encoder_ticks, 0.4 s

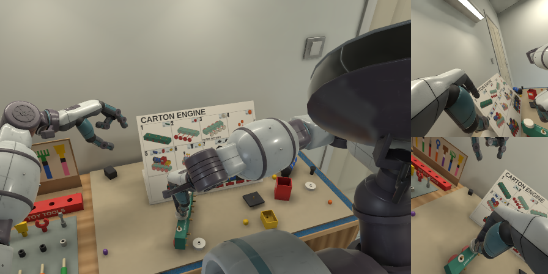R joints 110 17 -93 119 44 -93 95, 590 160 112, -1 0 -100, 99 11 -1, 0, tips 21 47 154, 26 61 154, 9 55 84. L joints 76 55 -27 87 120 -68 -35, 773 305 285, 2 -61 -80, -55 66 -51, 34, tips 22 -20 153, 21 -96 154, 9 -54 93. Torso joints 418. Base. Camera -66 326 822, 78 -28 -56, -33 -94 2
3298,2236,995,3399,2543,986,3133,0,21,47,154,26,61,154,9,55,84,2916,2668,1736,3034,3415,1278,1647,34,22,-20,153,21,-96,154,9,-54,93,418,0,0,2048

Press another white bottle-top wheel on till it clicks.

3299,2236,995,3402,2542,983,3133,0,24,72,144,30,42,145,9,55,85,2915,2668,1736,3035,3415,1278,1647,34,22,-21,153,22,-96,154,9,-54,93,418,0,0,2048
